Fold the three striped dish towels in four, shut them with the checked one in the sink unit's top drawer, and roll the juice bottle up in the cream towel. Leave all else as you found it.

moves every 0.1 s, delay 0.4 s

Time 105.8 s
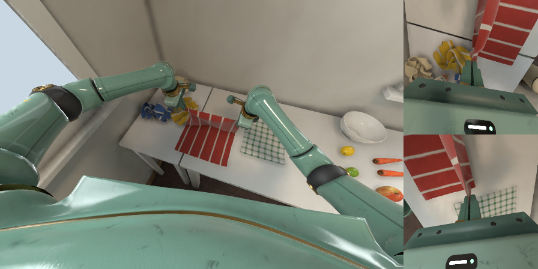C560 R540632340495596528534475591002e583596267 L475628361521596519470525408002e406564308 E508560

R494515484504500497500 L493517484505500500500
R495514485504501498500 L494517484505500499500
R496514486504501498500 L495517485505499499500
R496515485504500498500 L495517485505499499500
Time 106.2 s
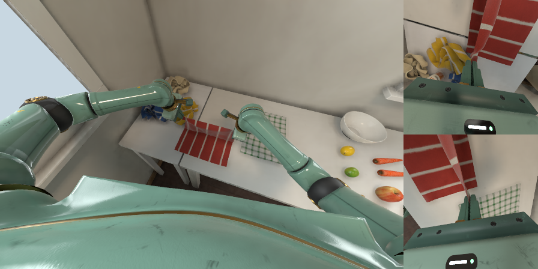C560 R537640332501594535533467589002e583600259 L472635353521594528471533410002e399569303 E508560

R496514485505500497500 L495516485505500499500
R496514485505500497500 L495516485505500500500
R496514485504500498500 L495517486504499500500
R496514486504500498500 L494517486504499499500
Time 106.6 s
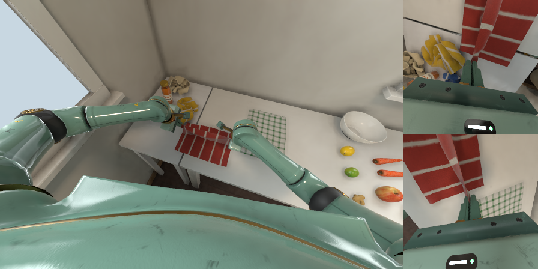C560 R534646326505591540532460586002e583603253 L469643346521591535472540413002e395573297 E508560

R496514486504500498500 L494517485505500499500e495507488
R496514485504501498500 L495516485505500500500
R496513485504501497500 L495516486505499500500
R496513486504500498500 L495516486504499499500
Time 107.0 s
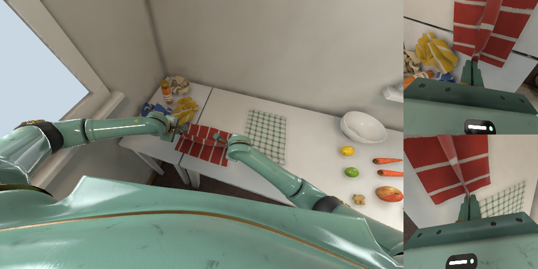C560 R532652320508588546531454583002e583605247 L467650340522589541473546415002e392577291 E508560

R496513487503500499500 L495515486503500499500
R496513486502500499500 L495515487503500500500
R496513486502500499500 L495515487502500500500
R496512487502500499500 L495514487502500499500
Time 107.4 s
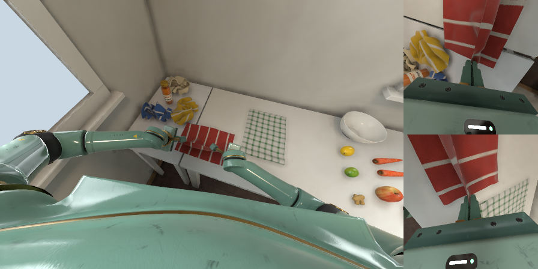C560 R530659314511585551530448580002e582607242 L465657334523585547474552419002e391581286 E508560

R497512488502500499500 L495513488502500499500
R498507492 L497508493
L499503498
hold
